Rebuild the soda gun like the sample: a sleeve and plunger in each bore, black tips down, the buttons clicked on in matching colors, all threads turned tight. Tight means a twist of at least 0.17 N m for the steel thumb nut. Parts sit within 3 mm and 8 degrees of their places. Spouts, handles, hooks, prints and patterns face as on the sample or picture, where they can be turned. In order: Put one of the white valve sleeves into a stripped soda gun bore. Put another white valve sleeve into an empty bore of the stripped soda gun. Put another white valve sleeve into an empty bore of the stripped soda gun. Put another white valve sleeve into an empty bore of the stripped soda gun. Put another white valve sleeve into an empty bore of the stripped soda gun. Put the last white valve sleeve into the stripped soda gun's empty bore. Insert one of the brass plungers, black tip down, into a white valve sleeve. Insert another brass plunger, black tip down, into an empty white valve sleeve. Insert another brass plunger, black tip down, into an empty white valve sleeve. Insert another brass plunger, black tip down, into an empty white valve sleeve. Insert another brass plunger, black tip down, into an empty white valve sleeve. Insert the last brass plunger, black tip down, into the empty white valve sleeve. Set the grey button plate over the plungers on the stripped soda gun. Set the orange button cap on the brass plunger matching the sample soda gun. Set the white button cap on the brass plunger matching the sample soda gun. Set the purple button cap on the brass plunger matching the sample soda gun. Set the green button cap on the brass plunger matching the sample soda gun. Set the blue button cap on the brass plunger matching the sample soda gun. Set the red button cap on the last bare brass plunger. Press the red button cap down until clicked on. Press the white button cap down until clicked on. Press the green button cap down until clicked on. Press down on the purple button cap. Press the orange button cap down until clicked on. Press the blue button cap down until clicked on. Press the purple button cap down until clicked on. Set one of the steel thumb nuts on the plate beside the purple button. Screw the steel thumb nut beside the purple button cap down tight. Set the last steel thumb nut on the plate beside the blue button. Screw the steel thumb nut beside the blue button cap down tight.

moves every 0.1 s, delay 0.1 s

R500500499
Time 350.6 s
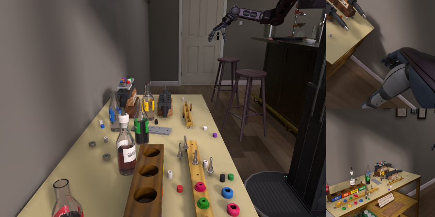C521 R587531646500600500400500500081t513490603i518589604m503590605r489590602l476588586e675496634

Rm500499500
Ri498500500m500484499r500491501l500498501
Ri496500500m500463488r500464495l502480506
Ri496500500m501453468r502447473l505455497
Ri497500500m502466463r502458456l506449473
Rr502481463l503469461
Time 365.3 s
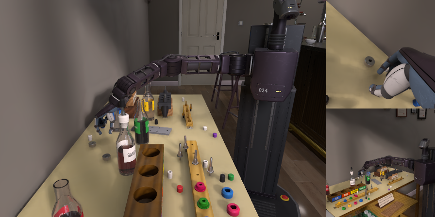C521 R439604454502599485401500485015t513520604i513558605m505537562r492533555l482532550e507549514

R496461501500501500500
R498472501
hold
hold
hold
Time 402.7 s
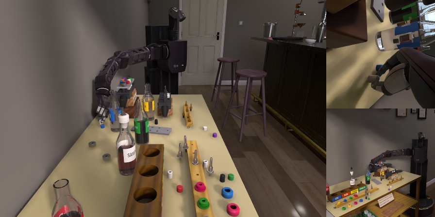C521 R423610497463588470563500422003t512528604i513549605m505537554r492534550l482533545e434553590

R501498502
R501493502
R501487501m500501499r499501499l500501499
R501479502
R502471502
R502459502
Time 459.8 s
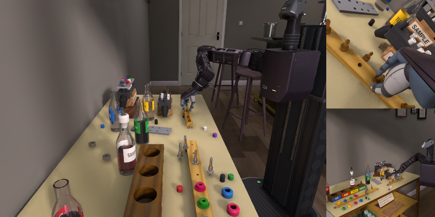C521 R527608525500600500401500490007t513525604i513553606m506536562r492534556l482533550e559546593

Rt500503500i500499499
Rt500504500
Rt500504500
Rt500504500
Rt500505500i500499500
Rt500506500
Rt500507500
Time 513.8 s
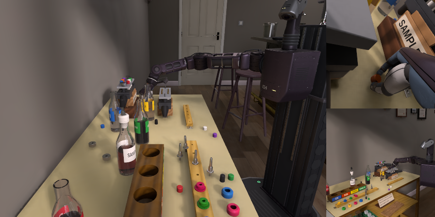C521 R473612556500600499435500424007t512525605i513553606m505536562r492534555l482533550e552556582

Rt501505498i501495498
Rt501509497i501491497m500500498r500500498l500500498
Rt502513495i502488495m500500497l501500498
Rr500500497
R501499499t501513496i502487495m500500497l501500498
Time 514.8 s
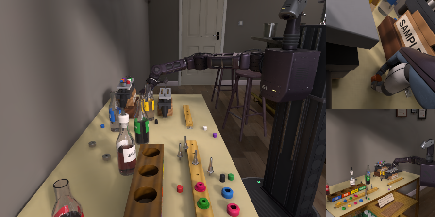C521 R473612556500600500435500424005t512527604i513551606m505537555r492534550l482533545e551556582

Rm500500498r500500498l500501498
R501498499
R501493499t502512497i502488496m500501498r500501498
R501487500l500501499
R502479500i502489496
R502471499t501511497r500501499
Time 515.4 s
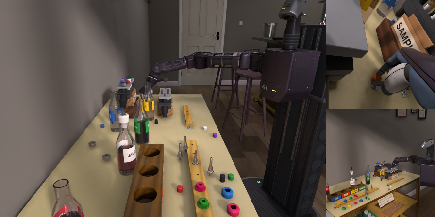C521 R473607556500600500435500424005t513527605i513551606m505538553r492534548l482535543e552553583

R503461497
R506454495
R513452488e508472511
R520456481
R526464474
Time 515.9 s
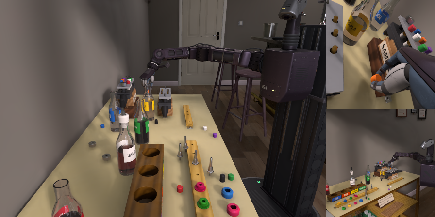C521 R478585551500600500435500424005t513527605i513551606m505538553r492535547l482535543e556541588

R531473470
R535481466500500500500
R534490466
R525501475e505495505
R514510486e502498502
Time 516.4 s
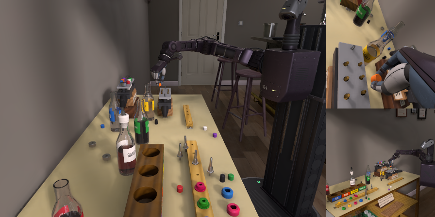C521 R494577536499600500434500424005t513527605i513551606m505538553r492535547l482535543e561535594

R506509494
R502504498
hold
hold
hold
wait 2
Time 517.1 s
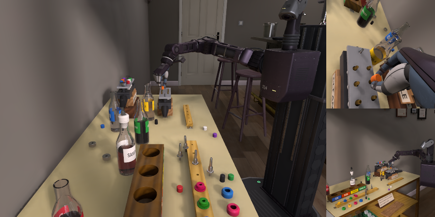C521 R495580535500600500435500424005t513526605i513551606m505538553r492535547l482535543e561535594

R500500499
hold
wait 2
R501501499501500501500t503517494i503485494r499501500
R500502499501500502500t503521492i503481492
R500504499500500502500
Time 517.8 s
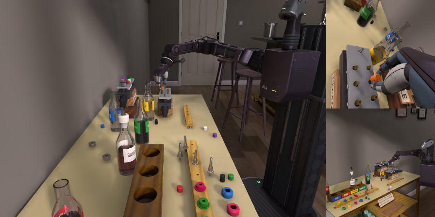C521 R494580534499600500435499424005t513527604i514551605m505538553r491536547l482535543e561535594

R501505500i503481492
R501507500
R501508499
Rt506519493i498480491
hold
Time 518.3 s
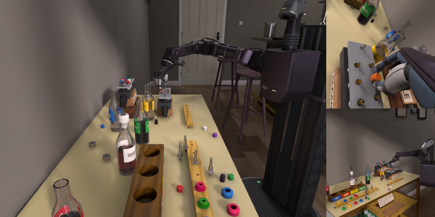C521 R494584534498600500435498424002t509529604i518550606m505538553r491536547l482535543e561537594

Rt510518493
Ri504481493
Rt503520493
Rt500520493i502480492
Ri495479490
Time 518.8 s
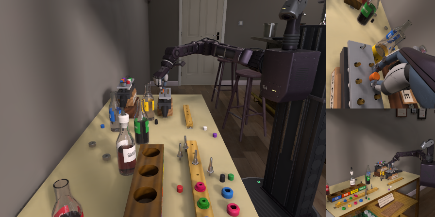C521 R494584535498600500435499424002t512529604i522550606m505538553r491536547l482535543e561537594

R501502499t507518493i495478489
R501507500t508520492i502480491
R501510500t504520492i503482493
R501511500
R500509499t501512496i500487495
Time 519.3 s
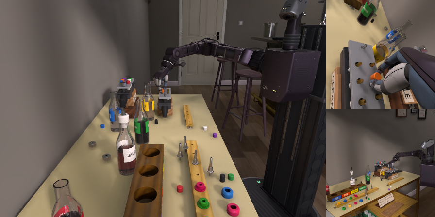C521 R495584534497600499435498424004t516528604i513551606m505538553r491536547l482535543e561537595

R500502499t501501500i503496499
R500497499t501498500i504501500
R500497499t500496500i502503500
Rt499494500i501507500m500500501r500499501l500500501
Rt497495500i498507500m500499505r500499504l500499503
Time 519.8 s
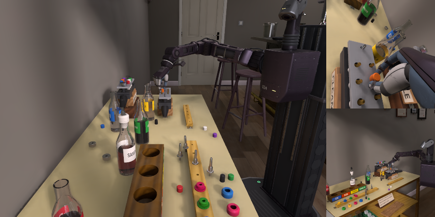C521 R494584534498600500435499424011t517523605i517554606m505538553r491536547l482535543e561537594

Rt497498500i497504500m500498506r500499503l500499502
R501497499m500499506r500499506l501498503
R501491499t498501500i498499500m500500505l501499503
R501484499t499498500i499502500
R502477499r500500502
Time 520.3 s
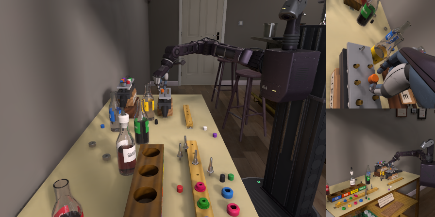C521 R494580534498600500435499424015t513520605i513559606m505536561r491534554l482533548e561536594

R506474494m500500501l500500502
R517477481e503485498
R527487470
R532504464
R533517463500500499500
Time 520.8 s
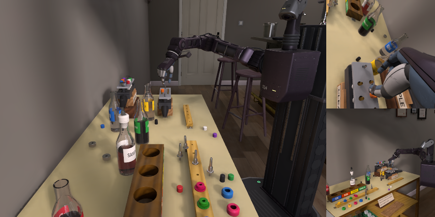C521 R504573524497600500434499424017t513519605i513560606m505536562r491534556l482533550e562530593

R534523462
R533524463e492496487
R533524463e490496484
R533524463500500499500e487498479
R533524463
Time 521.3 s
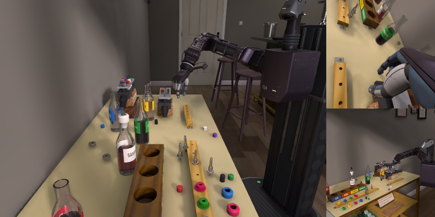C521 R521586504499600501435499424017t513518605i513560606m505536562r491534556l482533550e557529585

R533524463
R533524463
R533525464
R531528465
R526529470499500499500e486518466
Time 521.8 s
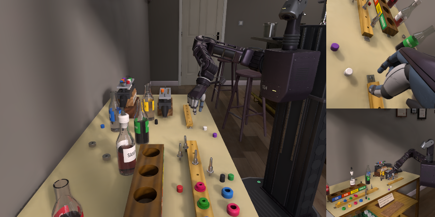C521 R538599485499600501435500424017t513518605i513560606m505536562r491534556l482533550e547534567

R517526481e491517477
R508519492e496513487
R503510498e498507497
hold
hold
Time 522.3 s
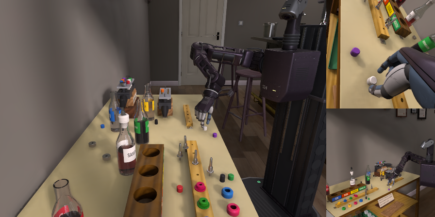C521 R543608480500600500435500424017t513518605i513560606m505536562r491534556l482533550e545539560

hold
R501505499
R501510499
R501510500
R500506500t500506500i500494500
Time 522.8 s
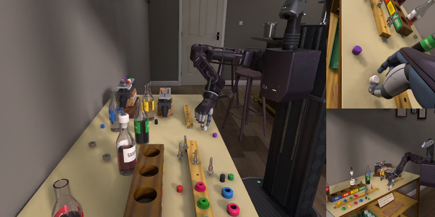C521 R543611480500600500435500424017t513518605i513560606m505536562r491534556l482533550e544542560

R500504499
R501502499t500506500i500494500
Rt500505500i500493500
Rt500504500i500493500
Rt499505500
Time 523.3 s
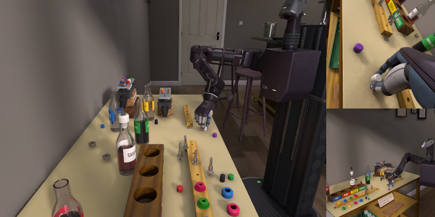C521 R543612480500600500435500424006t513525605i513552606m505536562r491534556l482533550e544543559

Rt500504499i501494498
Rt501509497i502490496m500500498r500500498l501500498
Rt502513495i502487495m500500497
Rr500500497
Rm500500497l501500498
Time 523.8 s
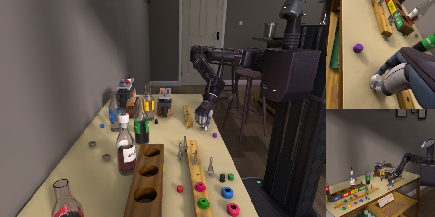C521 R543612480500600500435500424005t513526604i513550606m505537560r491534554l482533548e544543560

Ri502489496r500500498
Rm500500497r500500498l500500498
hold
Ri502488496m500500497r500500498l500500498
hold
Rm500500498r500500498l500501498
hold
R501494500t501511497i501489496m500501498r500501498
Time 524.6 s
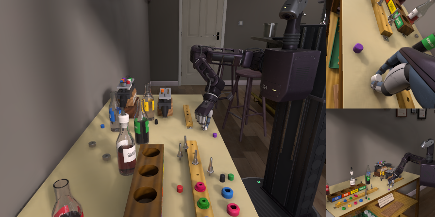C521 R543612480500600500435500424005t513527604i513551606m506537554r492533549l482533544e544543559

R501487500t501510497l500501499
R499480502
R495475507r500501499
R487472518i502490497l500501500
R479471530e515478534
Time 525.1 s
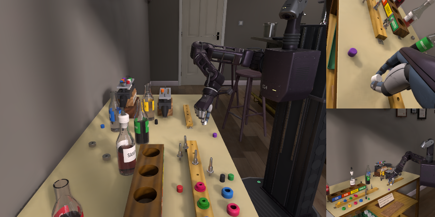C521 R541603482500600500435500424005t513526604i513550605m506538553r492535547l482535543e547535566

R474473537
R472476538
R471478539501501500500
R471479539
R472479539
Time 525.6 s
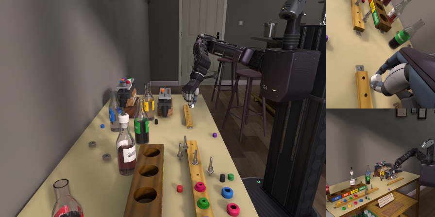C521 R526590502500600500434500425005t513526604i514551606m506538553r492535547l481535543e557530586

R472479539
R471479540e516501521
R471479539e514501517
R471481540e511504514
R473487538e507507511
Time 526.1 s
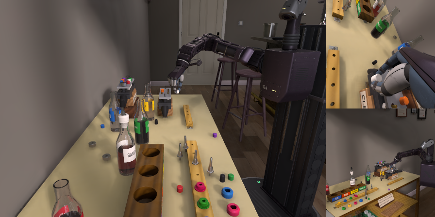C521 R510579524500600500434500425005t513526604i514551606m506538553r492535547l481535543e564531596

R480498528e503506506
R490509514
R496509505
hold
hold
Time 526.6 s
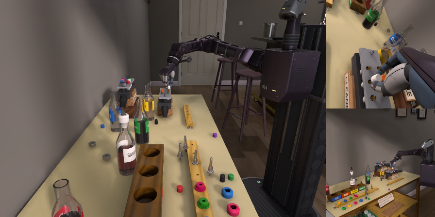C521 R503580534500600500434500425005t513526604i514551606m506538553r492535547l481535543e565533598

hold
hold
R502502499499500503500t502511497i501489496r500501499
R502504499498500505500t502512497i501488496
R501505500
R501506499499500501500
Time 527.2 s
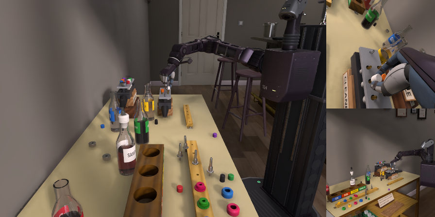C521 R503581534496600499434496425005t514526604i513551605m506538553r492536547l481535543e566535600

R501507499t501512496
R501508499
hold
hold
hold
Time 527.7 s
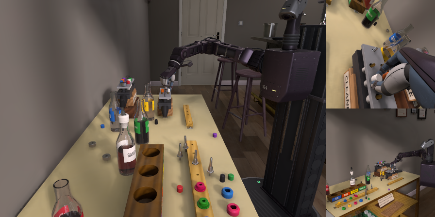C521 R503584534495600498434495425005t514527604i513551606m506538553r492536547l481535543e566536600

Rt501508498i502490497
R501499499t500503499i500497499
Rt500499500i500501500
R501499499t500497500i499503500
Rt500495500i499505500
Rt500494500i500506500m500499504r500499503l501498502
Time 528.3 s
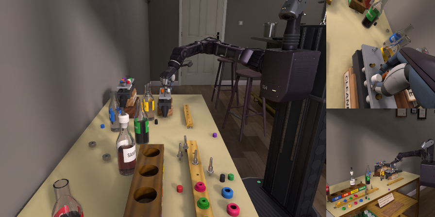C521 R503584534496600498434496425009t513524604i513553606m506538553r492536547l481535543e566536600

Rt500497500l500499502
Ri500502499m500499507r500498506l500499503
R501498499t499501500m500500505r500499503
R501493499i500499500m500500505
R502488498t499498500i500502500m500500502r500500502l501498503
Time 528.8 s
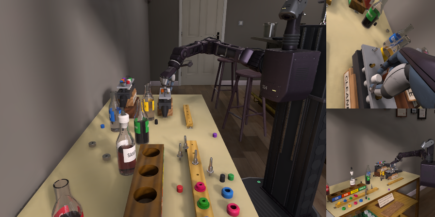C521 R503583534496600498434496425014t513521604i512559605m506536560r492534552l482534546e566535600

R504482494m500500502r500499502
R509481487t500498500r500500502
R519491473r500500502l500500501
R527504460501500499500e492488487
R530512454e488487481
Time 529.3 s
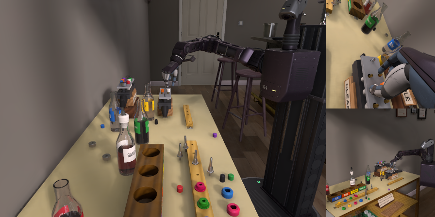C521 R509577526496600498434496425017t512519604i513560605m506536562r492534555l482532549e565531597

R531516454l500501501e486490479
R531518455500499499500e484493475
R531518455
R531518454500500499500
R530517454
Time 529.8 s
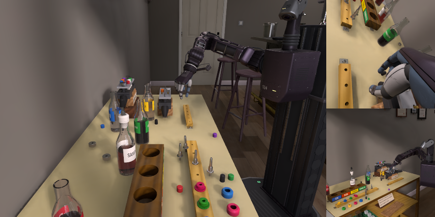C521 R525586502497600500435498424017t512519604i513560605m506536562r492534555l482533550e556527582

R531518454500500499500
R531518455e482503454
R531517455500500499500e484506451
R530518455500500499500e487509449
R529521457500500499500e490514449
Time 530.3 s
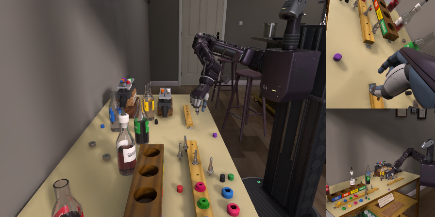C521 R541596478499600500435499424017t512519604i513560605m506536562r492534555l482533550e546530556

R527523461500500499500e493518453
R520524472e496518464
R511522485
R504513495
hold
